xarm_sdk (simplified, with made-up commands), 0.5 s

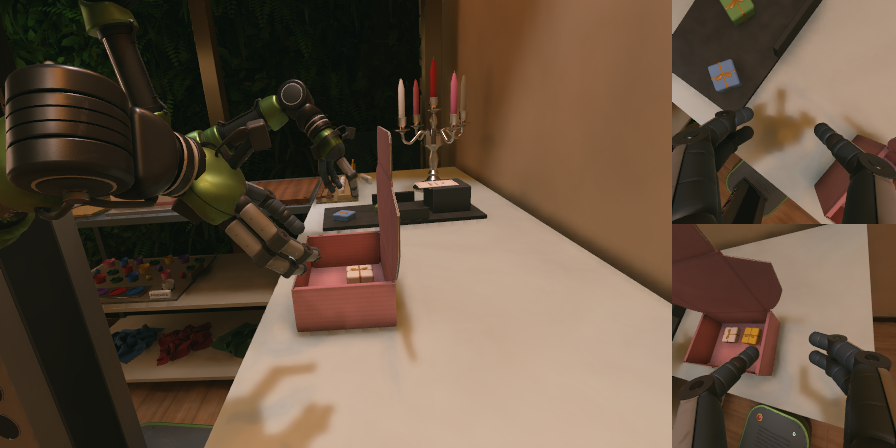R 557 -197 185, 60 39 -70, 32 -92 -23, 54, tips 0 -36 145, 12 35 146, -12 35 146. L 550 284 138, 22 24 -94, 65 -76 -4, 67, tips 0 43 145, 12 -41 147, -12 -41 147. Base. Camera 671 -584 331, -16 94 -31, 99 14 -8
right.set_servo_cartesian([557.1, -196.9, 184.9, -161.8, -42.2, 7.0])
right.set_gripper_position(367)
right.move_thumb(0.0, -36.3, 145.3)
right.move_index(11.5, 35.3, 146.4)
right.move_middle(-11.5, 35.1, 146.5)
left.set_servo_cartesian([550.2, 283.8, 137.9, -177.3, -19.2, 39.4])
left.set_gripper_position(450)
left.move_thumb(0.0, 42.6, 145.3)
left.move_index(11.5, -41.2, 146.9)
left.move_middle(-11.5, -41.3, 146.5)
base.move(0.0, 0.0, 0.0)

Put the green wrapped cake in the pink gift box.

right.set_servo_cartesian([557.1, -196.3, 185.0, -161.8, -42.2, 6.9])
right.set_gripper_position(369)
right.move_thumb(0.0, -36.4, 145.2)
right.move_index(11.5, 35.6, 146.5)
right.move_middle(-11.5, 34.9, 147.1)
left.set_servo_cartesian([619.9, 440.5, 124.1, -179.8, -14.3, 67.6])
left.set_gripper_position(451)
left.move_thumb(0.0, 42.9, 145.3)
left.move_index(11.5, -41.5, 146.9)
left.move_middle(-11.5, -41.6, 146.6)
